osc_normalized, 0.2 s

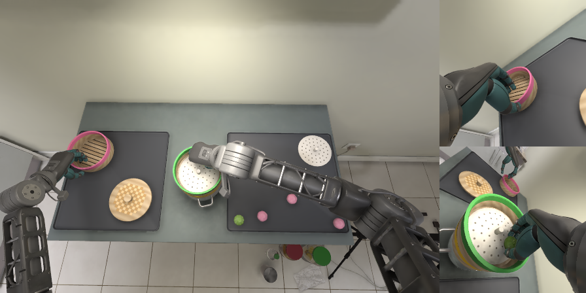R 423 49 152, 19 -7 -98, 36 93 1, 28, tips 15 24 124, 24 67 125, 6 68 125, -10 44 55. L 423 499 86, 15 0 -99, -99 1 -15, 34, tips 15 -22 124, 21 -71 125, 4 -72 125, -13 -72 122. Base. Head 0 69. Camera 216 0 817, 36 0 -93, 0 -100 0

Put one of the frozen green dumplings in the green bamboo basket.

[-0.001, 0.000, -0.003, 0.000, 0.000, 0.000, 0.72, 0.000, -0.014, 0.001, 0.000, 0.010, 0.005, 0.000, 0.000, 0.000, 0.000, 0.000, 0.000, 0.000, 0.000, 0.000, 0.000, 0.000, 0.000, 0.29, 0.000, 0.000, 0.000, 0.000, 0.000, 0.000, 0.000, 0.000, 0.000, 0.000, 0.000, 0.000, 0.000, 0.000, 0.000, 0.000, 0.000]
